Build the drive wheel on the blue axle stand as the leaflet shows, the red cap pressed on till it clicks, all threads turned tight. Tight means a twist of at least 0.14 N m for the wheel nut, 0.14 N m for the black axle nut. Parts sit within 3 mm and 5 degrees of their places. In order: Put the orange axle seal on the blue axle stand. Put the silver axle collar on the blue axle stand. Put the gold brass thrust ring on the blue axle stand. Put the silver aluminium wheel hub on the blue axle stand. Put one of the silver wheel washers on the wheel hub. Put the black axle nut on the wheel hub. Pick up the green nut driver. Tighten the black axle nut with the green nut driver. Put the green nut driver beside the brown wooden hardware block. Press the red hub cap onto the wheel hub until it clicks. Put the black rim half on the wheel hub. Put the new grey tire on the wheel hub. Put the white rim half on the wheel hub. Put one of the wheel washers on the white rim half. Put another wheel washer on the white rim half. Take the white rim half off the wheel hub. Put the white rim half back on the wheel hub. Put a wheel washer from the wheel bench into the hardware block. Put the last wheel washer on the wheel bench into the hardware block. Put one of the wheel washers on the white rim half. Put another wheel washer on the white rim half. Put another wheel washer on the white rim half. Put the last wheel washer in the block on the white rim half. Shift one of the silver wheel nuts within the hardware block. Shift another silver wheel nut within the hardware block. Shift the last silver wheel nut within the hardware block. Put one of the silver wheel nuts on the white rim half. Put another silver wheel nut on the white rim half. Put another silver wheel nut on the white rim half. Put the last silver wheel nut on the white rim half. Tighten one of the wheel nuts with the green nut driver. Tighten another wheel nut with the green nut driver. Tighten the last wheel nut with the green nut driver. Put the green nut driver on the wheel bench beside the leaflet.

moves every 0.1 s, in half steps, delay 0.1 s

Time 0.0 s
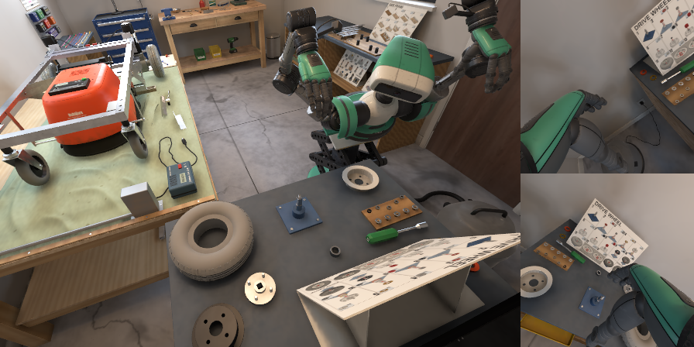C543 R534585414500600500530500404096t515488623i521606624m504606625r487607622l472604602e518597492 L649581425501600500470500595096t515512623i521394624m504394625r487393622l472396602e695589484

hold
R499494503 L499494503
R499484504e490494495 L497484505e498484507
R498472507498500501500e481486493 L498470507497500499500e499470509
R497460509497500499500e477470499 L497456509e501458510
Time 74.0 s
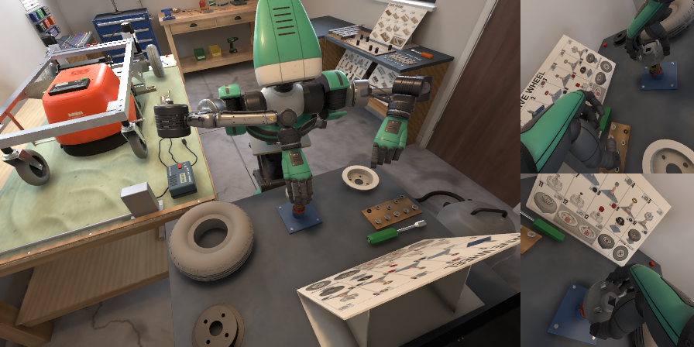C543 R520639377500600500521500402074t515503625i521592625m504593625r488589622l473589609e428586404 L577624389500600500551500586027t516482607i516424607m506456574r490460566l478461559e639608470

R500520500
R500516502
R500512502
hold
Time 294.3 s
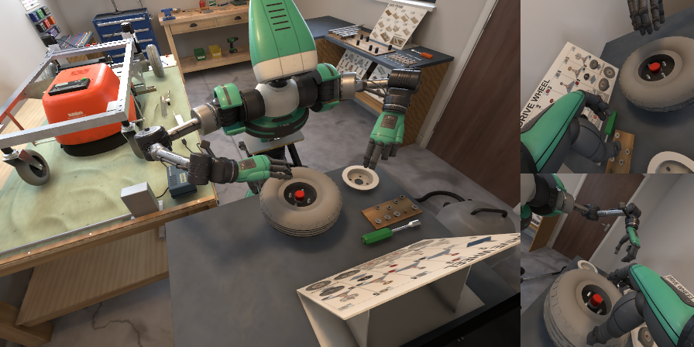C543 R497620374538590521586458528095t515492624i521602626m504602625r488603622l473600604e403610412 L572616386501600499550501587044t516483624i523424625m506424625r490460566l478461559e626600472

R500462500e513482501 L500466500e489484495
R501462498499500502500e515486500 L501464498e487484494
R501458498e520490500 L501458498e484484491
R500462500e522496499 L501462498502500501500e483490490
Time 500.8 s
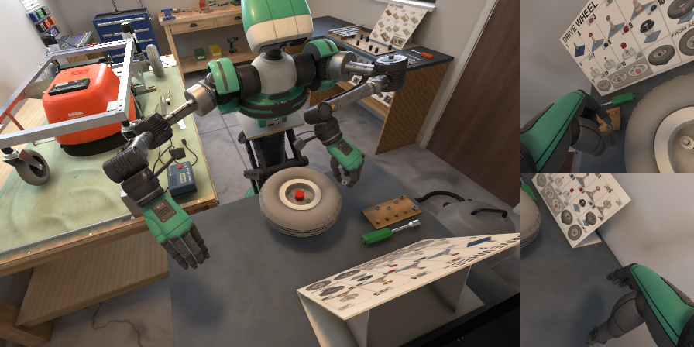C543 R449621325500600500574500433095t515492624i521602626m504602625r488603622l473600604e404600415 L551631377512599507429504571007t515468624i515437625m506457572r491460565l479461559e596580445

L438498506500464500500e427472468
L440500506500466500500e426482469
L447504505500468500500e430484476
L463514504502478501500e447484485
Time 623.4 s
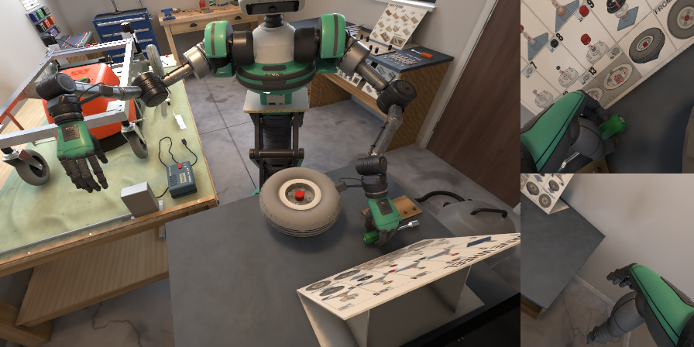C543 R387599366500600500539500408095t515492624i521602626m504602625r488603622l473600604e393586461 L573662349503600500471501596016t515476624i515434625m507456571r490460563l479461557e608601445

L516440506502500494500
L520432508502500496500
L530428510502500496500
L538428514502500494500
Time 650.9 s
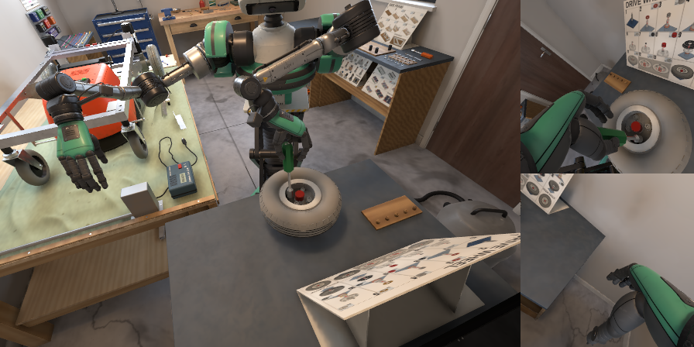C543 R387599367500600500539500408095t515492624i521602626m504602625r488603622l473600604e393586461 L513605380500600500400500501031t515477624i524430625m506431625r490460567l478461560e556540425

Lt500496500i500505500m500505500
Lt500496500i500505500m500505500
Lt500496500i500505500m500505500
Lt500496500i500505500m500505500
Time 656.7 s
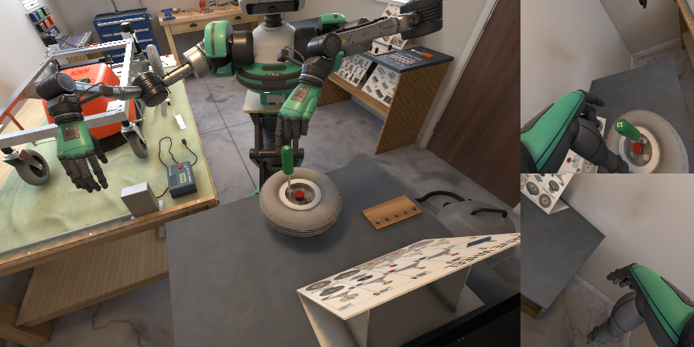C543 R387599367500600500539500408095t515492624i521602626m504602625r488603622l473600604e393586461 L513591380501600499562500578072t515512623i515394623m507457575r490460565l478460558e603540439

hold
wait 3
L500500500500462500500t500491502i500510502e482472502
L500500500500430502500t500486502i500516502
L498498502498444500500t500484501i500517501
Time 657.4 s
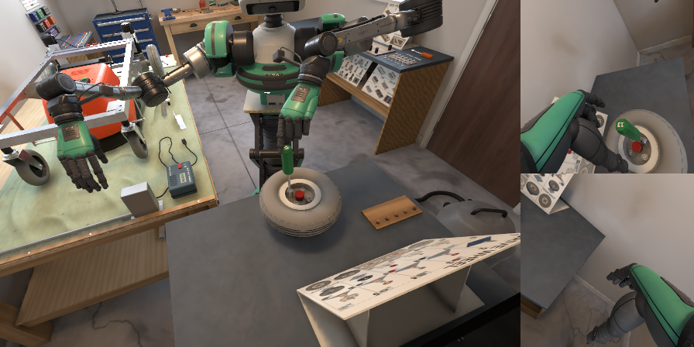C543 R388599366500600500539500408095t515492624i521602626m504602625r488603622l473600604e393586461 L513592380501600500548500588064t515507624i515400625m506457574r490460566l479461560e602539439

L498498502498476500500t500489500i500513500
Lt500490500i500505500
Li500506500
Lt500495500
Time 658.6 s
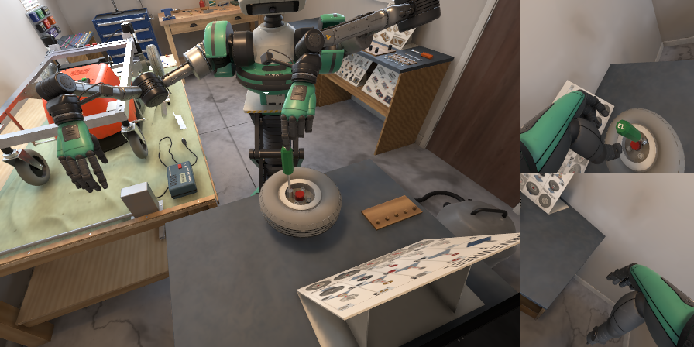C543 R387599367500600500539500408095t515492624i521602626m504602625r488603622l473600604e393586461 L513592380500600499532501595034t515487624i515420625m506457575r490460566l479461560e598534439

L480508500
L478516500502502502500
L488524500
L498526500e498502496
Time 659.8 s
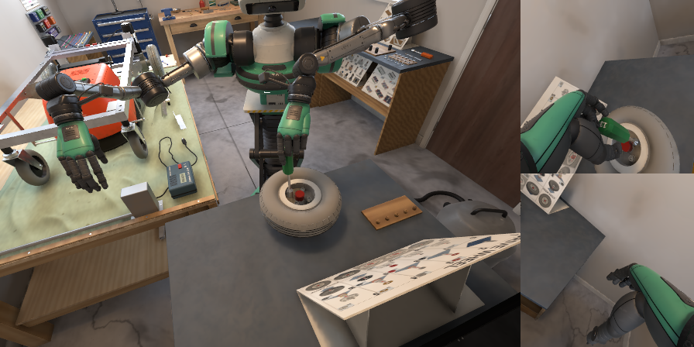C543 R387599366500600500539500408095t515492624i521602626m504602625r488603622l473600604e393586461 L510604380500600500533500595034t515487624i515420625m506457574r490460566l479461560e596538435

hold
hold
Lt500494500i500505500
hold
L500500500i500505500
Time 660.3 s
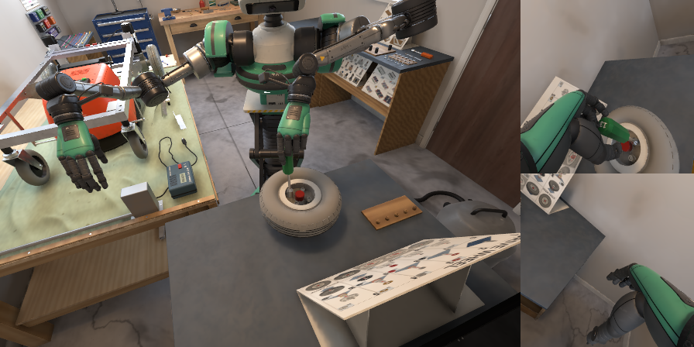C543 R387599367500600500539500408095t515492624i521602626m504602625r488603622l473600604e393586461 L510604381500600500533500595032t515486624i515421625m506457574r490460566l479461560e596538435

Lt500496500i500504500
Lt500496500i500504500
Li500504500
Lt500496500i500504500
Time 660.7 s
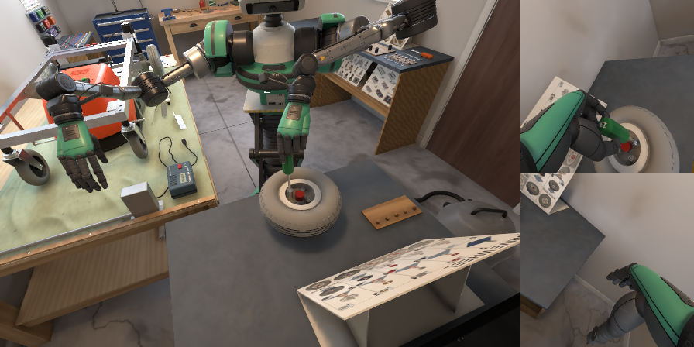C543 R387599367500600500539500408095t515492624i521602626m504602625r488603622l473600604e393586461 L510604380500600500533500594021t515478624i515428625m506457574r490460566l479461560e596538435

Lt500496500i500504500
Lt500496500i500504500
Lt500496500i500504500
Lt499500500i499504500
Li499501500
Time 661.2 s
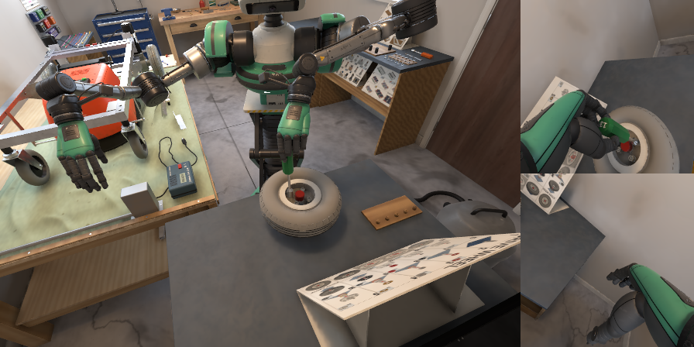C543 R387599367500600500539500408095t515492624i521602626m504602625r488603622l473600604e393586461 L510604380500600500533500594015t516475625i515432625m506457574r490460566l479461560e596538435

Lt500495499i500503499m500500499r500500499l500500499
Lm500500497r500500497l500500497
Lt501494499i501503499
Lt500495499m500500497r500500497l501500497
Li500504499m500500497r500499498l501499498
Lr500499498
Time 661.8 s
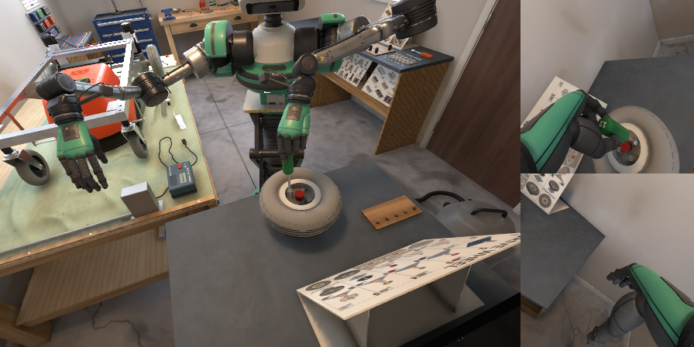C543 R387599367500600500539500408095t515492624i521602626m504602625r488603622l473600604e393586461 L510604380500600500533500594014t515474624i515432625m506457571r490460563l479461557e596538435

hold
hold
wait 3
L506500500
L512500500
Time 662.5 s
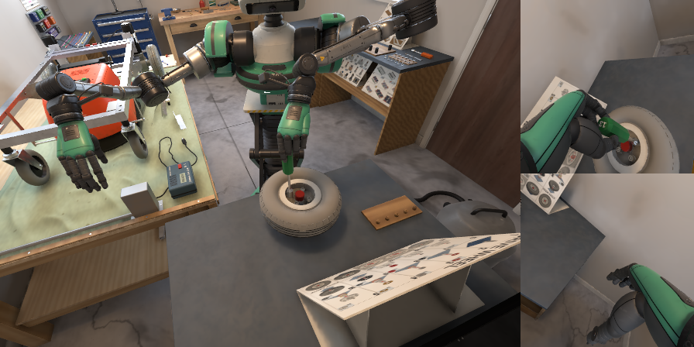C543 R387599367500600500539500408095t515492624i521602626m504602625r488603622l473600604e393586461 L510604380500600500533500594014t515473624i515432625m506457569r490459561l479460556e596538435

L516498500
L514498500
L510498500
hold
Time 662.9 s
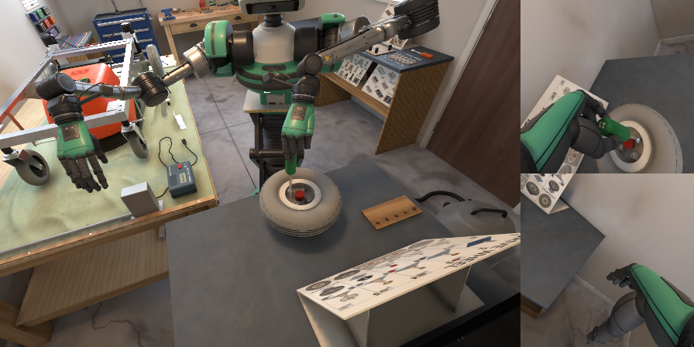C543 R387599367500600500539500408095t515492624i521602626m504602625r488603622l473600604e393586461 L513604380500600500533500595014t515474624i515432625m506457569r490459561l479460556e598539436

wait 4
L500498500
hold
L500498500
hold
hold
Lt500498500i500502500
Lt500501500i500501500
Li500499500
Lt500502500i500498500
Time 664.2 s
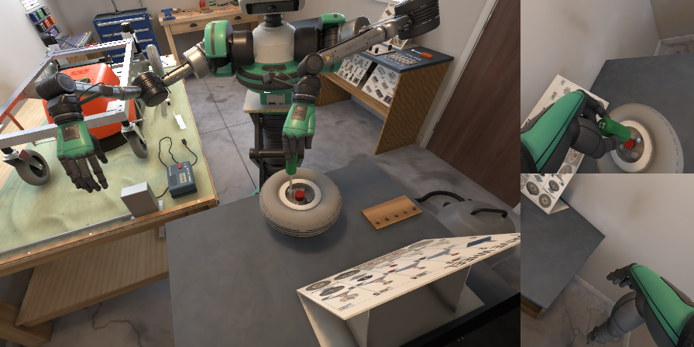C543 R387599367500600500539500408095t515492624i521602626m504602625r488603622l473600604e393586461 L513604380500600500533500594015t515475625i515432625m506457569r490459561l479460556e599539437

Lt500502500i500497500
Lt500503500i500497500
Lt500505500i500496500m500500502r500500502l500500502
Lm500501503r500501503
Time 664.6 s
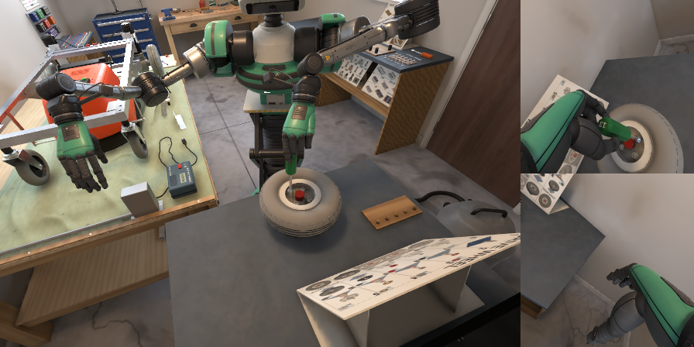C543 R387599367500600500539500408095t515492624i521602626m504602625r488603622l473600604e393586461 L513604380500600500533500594020t515477624i515429625m506457569r490459561l479460556e599539437

Lm500500504r500501503
Lm500500503r500500502l500500502
Lm500499502r500500502
Ll500501501
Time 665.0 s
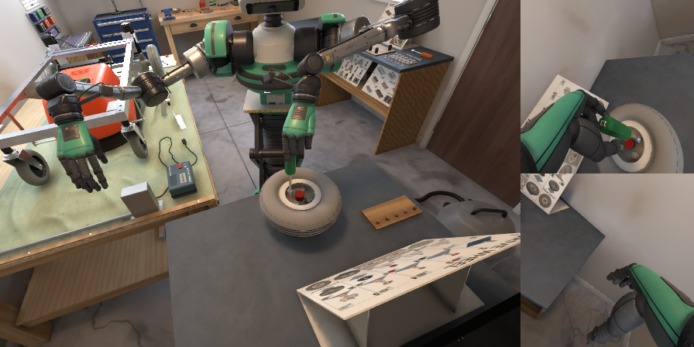C543 R387599367500600500539500408095t515492624i521602626m504602625r488603622l473600604e393586461 L513604380500600500533500594024t515481624i515426625m506457573r490460565l479460558e599539437

Lm500500501
Lm500500501l500501501
hold
hold
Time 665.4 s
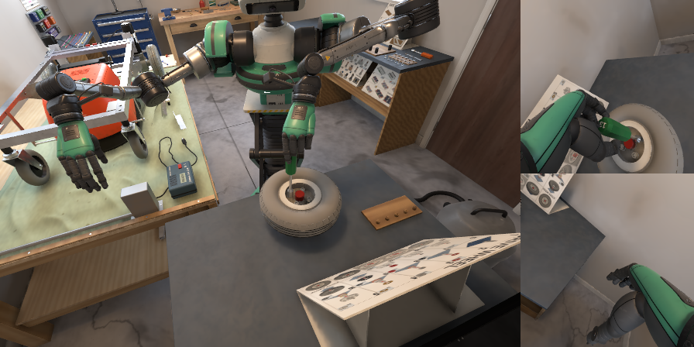C543 R387599367500600500539500408095t515492624i521602626m504602625r488603622l473600604e393586461 L513604380500600500533500594024t515481624i515426625m506457574r490460566l478461560e599539437

Lt500502500i500498500
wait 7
L500492500
L500480500
L500468500
L500462502e498482510
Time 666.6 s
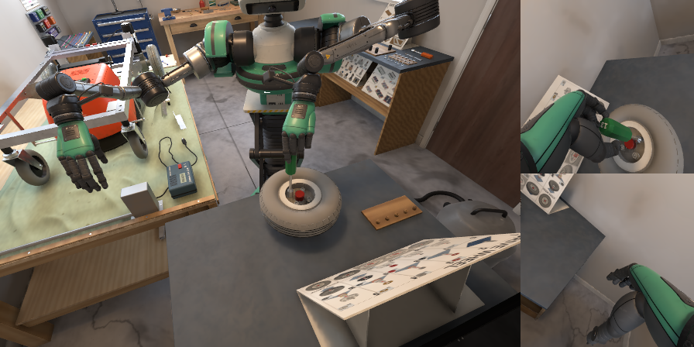C543 R387599367500600500539500408095t515492624i521602626m504602625r488603622l473600604e393586461 L513602380500600500533500594027t515482624i515424625m506457574r490460566l478461560e599538437

L500462500
L500466500
L500476500
hold
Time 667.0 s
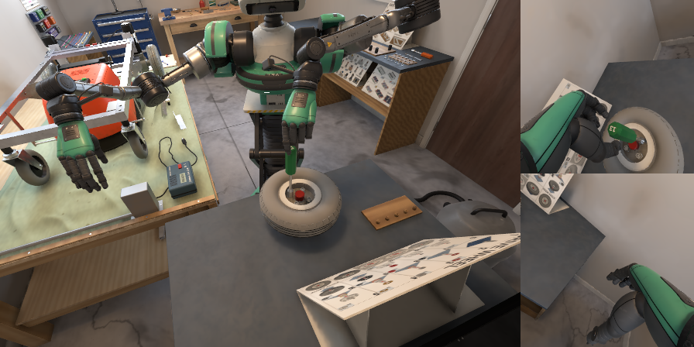C543 R387599367500600500539500408095t515492624i521602626m504602625r488603622l473600604e393586461 L513595380500600500533500594027t515482624i515424625m506457574r490460566l478461560e599535439

hold
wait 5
Lt500501500i500498500
Lt500507501i502491501m499499511
Lt500518501i504482501m498489532
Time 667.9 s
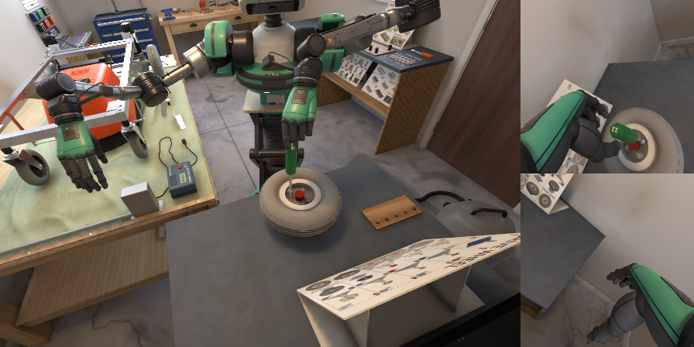C543 R387599367500600500539500408095t515492624i521602626m504602625r488603622l473600604e393586461 L513593380500600500533500595028t515483624i515424625m506457574r490460566l478461560e599535439

Lt501524499i507476499m499460546
Lt501522498i506484499m501441537
Li505491499m502457517
Li502495499m502476502
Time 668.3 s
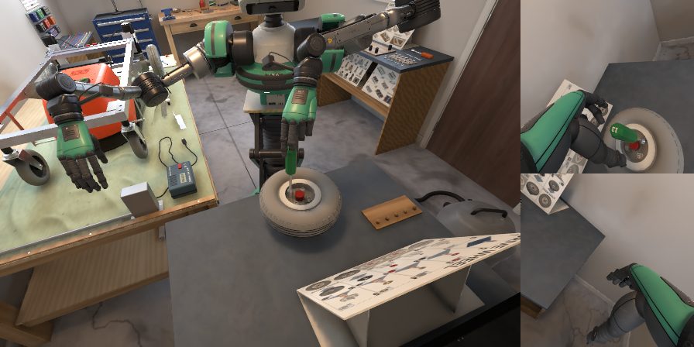C543 R387599367500600500539500408095t515492624i521602626m504602625r488603622l473600604e393586461 L513593380500600500533500594082t515506624i521399625m505420623r490460566l478461560e599535439

Li501497499m500490499
hold
hold
L500500500502456500500t499491501i500506501m500505500
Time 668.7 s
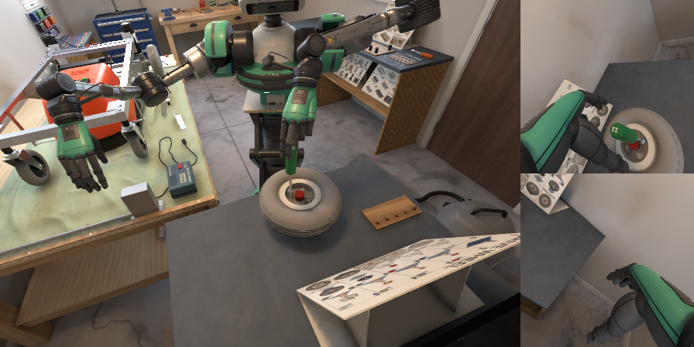C543 R387599367500600500539500408095t515492624i521602626m504602625r488603622l473600604e393586461 L513593380500600500533500594096t516512623i524395624m506395625r490460566l478461560e599535439

L500502500502412500500t499486501i500512501m500511500e432458483
L498500500500392500500t500485501i500514501m500512500
L496498500500390500500t500487500i500512500m500512500e400466475
L498500502500388500500t500487500i500511500m500512500
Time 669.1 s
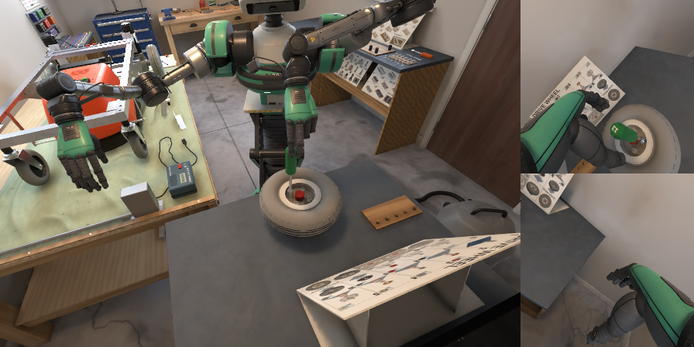C543 R388599367500600500539500408095t515492624i521602626m504602625r488603622l473600604e393586461 L514594380499600501485499599079t515499624i523406626m506404625r490460566l478461560e588529436

L500500500500388498500t500486500i500511500m500512500e392490475
L502500500502388498500t500494500i500511500m500512500
L500500502502388500500t500497500i500505500m500510500
L500502502502390500500t500498500i500505500m500505500e420528477
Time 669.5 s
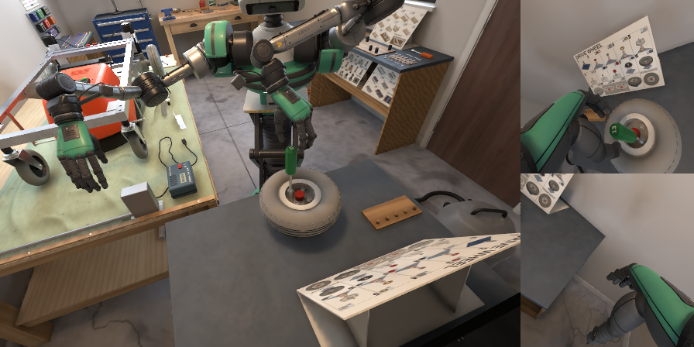C543 R387599367500600500539500408095t515492624i521602626m504602625r488603622l473600604e393586461 L513593380499600500419499558049t515484624i523421626m506419625r490460566l478461560e567527432

L500502500502390500500t500497500m500503500
L500500500500390500500t500497500i500503500e438540481
L502502502502398498500t500496499i500503499m500503499l501500499e438526493
L500500500500436500500t500499500i500501500m500501500l501500500
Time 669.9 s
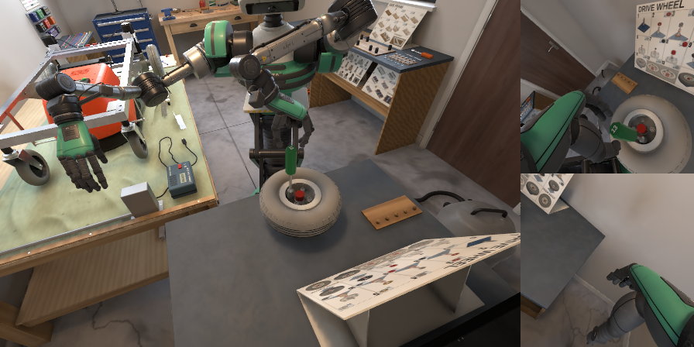C543 R387599367500600500539500408095t515492624i521602626m504602625r488603622l473600604e393586461 L513594380499600500401499483041t515482624i523425626m506425625r490460566l478461560e552534428

L500496500498476500500t500496500i500502500m500502500
Lt500500501i500499500m500499500
hold
Lt500502500
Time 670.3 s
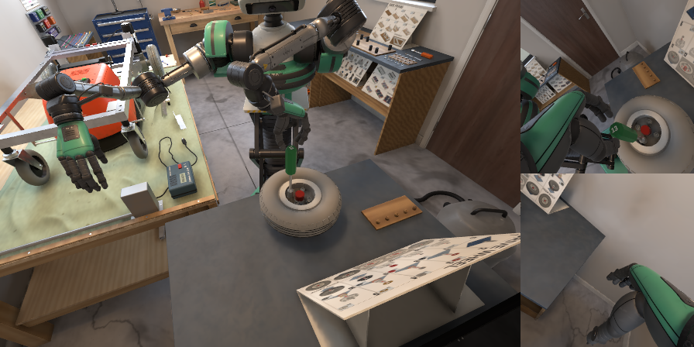C543 R387599367500600500539500408095t515492624i521602626m504602625r488603622l473600604e393586461 L513594380500600499410500455036t515479624i523427625m506427625r490460566l479461560e547536428

hold
L500506500
L500516500
L500524500
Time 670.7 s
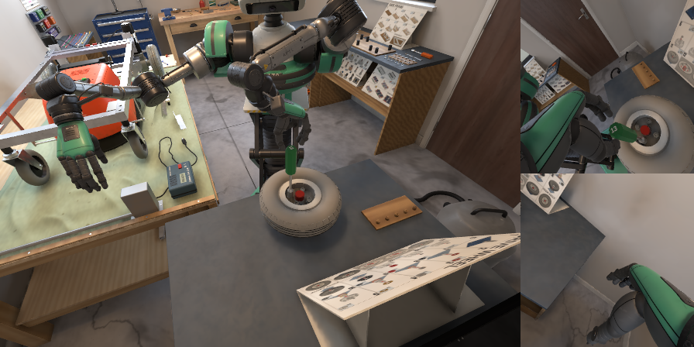C543 R387599367500600500539500408095t515492624i521602626m504602625r488603622l473600604e393586461 L513595380500600499410500456039t515480624i523426625m506426625r490460566l479461560e547536428

L500528500
L500530500e508518492
L500528500
L500528500
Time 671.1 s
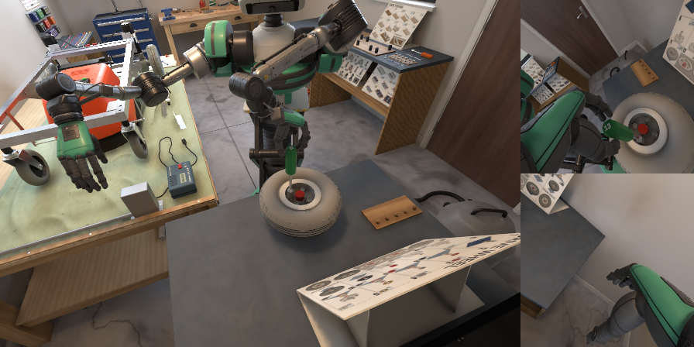C543 R387599367500600500539500408095t515492624i521602626m504602625r488603622l473600604e393586461 L513600380500600499410500456039t515481624i523426625m506426625r490460566l479461560e548538427

L500526502
L500520502
hold
hold
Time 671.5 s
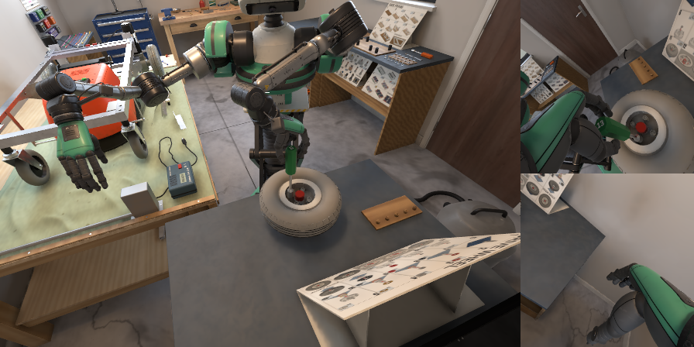C543 R387599367500600500539500408095t515492624i521602626m504602625r488603622l473600604e393586461 L513605380500600499410500456039t515481624i523426625m506426625r490460566l479461560e549541426

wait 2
Lt500497500i500502500m500502500
Lt500495500i500504500m500504500
Lt500495500i500504500
Lt500495500i500504500m500504500
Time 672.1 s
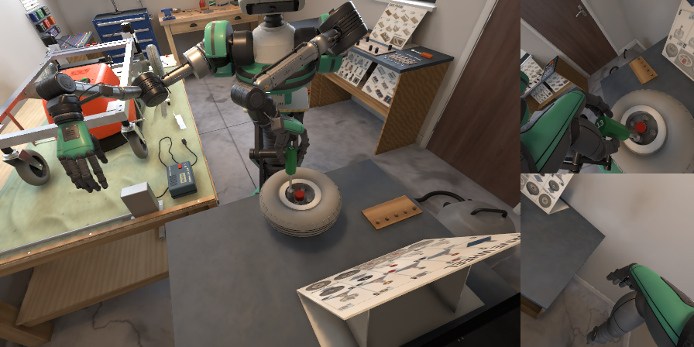C543 R387599367500600500539500408095t515492624i521602626m504602625r488603622l473600604e393586461 L513605380500600499410500456033t515477624i523429625m506429625r490460566l479461560e548541426

Lt500496500i500504500m500504500
Lt500496500i500504500m500504500
Lt500501500i500499500m500504500
Lm500504500
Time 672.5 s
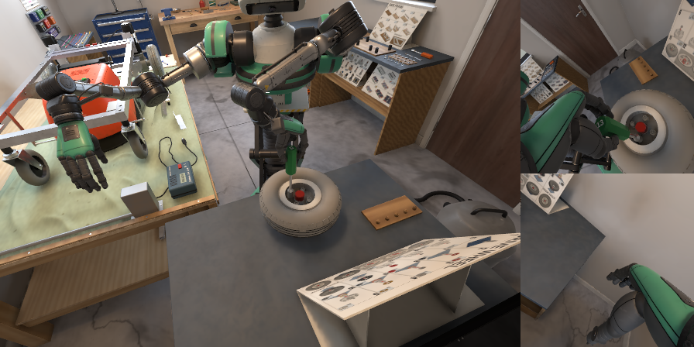C543 R387599367500600500539500408095t515492624i521602626m504602625r488603622l473600604e393586461 L513605380500600499410500456027t515474625i524432625m506433625r490460566l479461560e548541426

Lt500497499i500501500m501500500
Lt501490498i500504499m500501499r500500499l500500499
Lr500500497l500500497
L500500500500506500500i500504499m500503499
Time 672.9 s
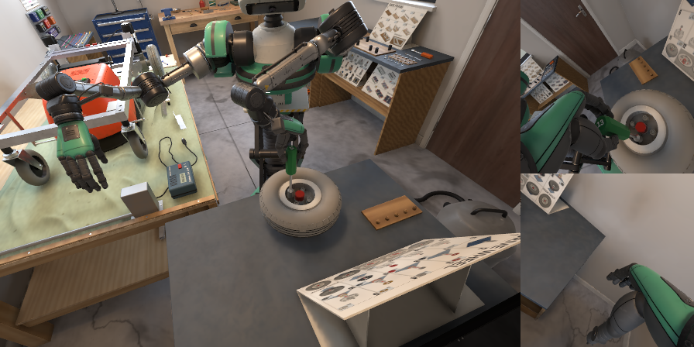C543 R387599367500600500539500408095t515492624i521602626m504602625r488603622l473600604e393586461 L513605380500600499410500456025t515473624i524432625m506434625r490460566l479461559e548541426

L500500500500518500500t500492498i499505499r500500497l501500497
L500500500500552500500t500491498i499506499m500504499r500500497l501499497
L502498502500586500500e530458516
L502498502500604500500t501490498i499506499r500500497l500500498
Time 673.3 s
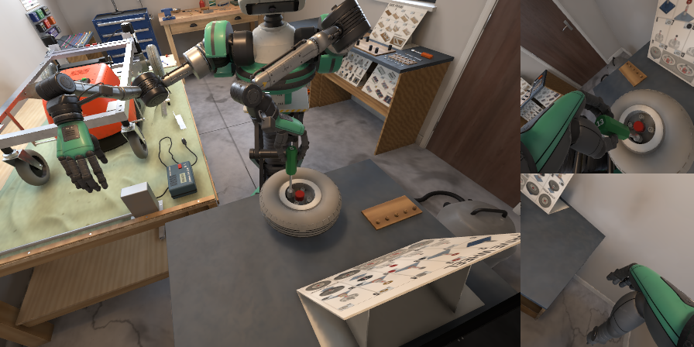C543 R387599366500600500539500408095t515492624i521602626m504602625r488603622l473600604e393586461 L513605380500600500402500480024t515472624i524432625m506434625r491460561l479460555e550539426

L502498502500608500500t501489497i499507498m500504498r500500497l500500498
L500498500500608500500t501487497m500505498l500500498e576478513
L500498500498608500500i499508498r499499498l500499498
L500496500498608500500
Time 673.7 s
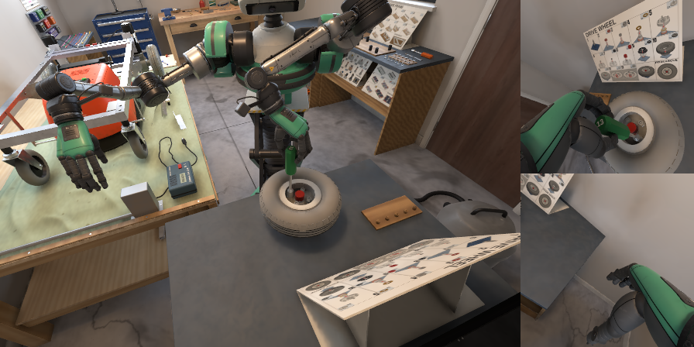C543 R387599367501600500539500408095t515492624i521602626m504602625r488603622l473600604e393586461 L513605380500600500416499554023t515472624i524432625m506434625r491460558l479460553e562531429

L502496500498608500500r500499499e594492527
L502496500498608500500m500505498r500499499l500499499
L502496500498608500500e598518529
L502498500500608500500
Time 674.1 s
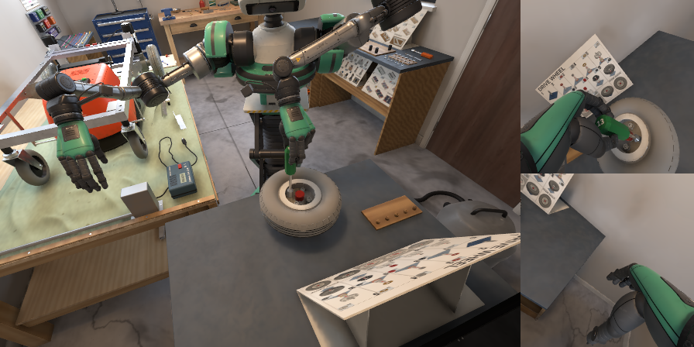C543 R387599367501600500539500408095t515492624i521602626m504602625r488603622l473600604e393586461 L513605380500600500478500598023t515472624i524432625m506434625r490459557l479459551e582530433

L502498500500608500500t502487496r500499499e584536527
L502498498498602500500
L502498498498594500500
L502498498500588502500
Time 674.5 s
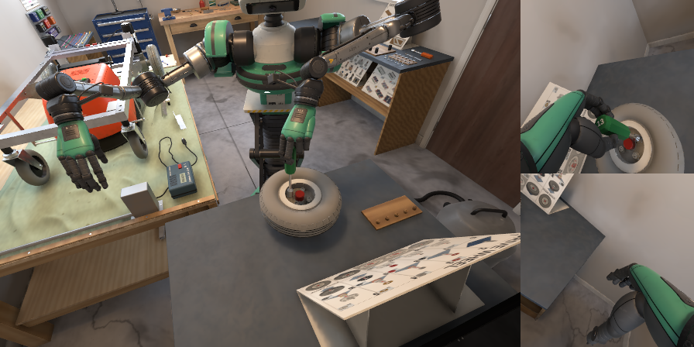C543 R387599367500600500539500408095t515492624i521602626m504602625r488603622l473600604e393586461 L513605380501600500551500586023t515472624i524432625m506434625r490458556l478458551e599537437

L502498498500586502500e530568494
L500498496500588502500e516594478
Re500502502 L502500498502596500500e494596466
L504500498502604500500
